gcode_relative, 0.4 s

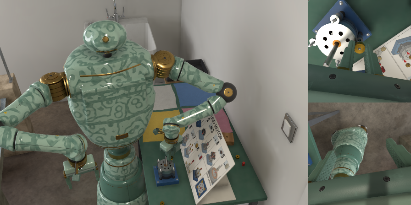R 354 -208 275, 0 1 -100, 1 -100 -1, 98. L 214 218 106, 0 0 -100, -43 90 0, 19. Base. Camera 1215 -180 1335, -74 23 -63, 32 95 -2

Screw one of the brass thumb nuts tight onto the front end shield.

T2 G91 G1 X-0.3 Y0.3 Z-0.2 A0.0 B0.0 C-5.0 S16.2
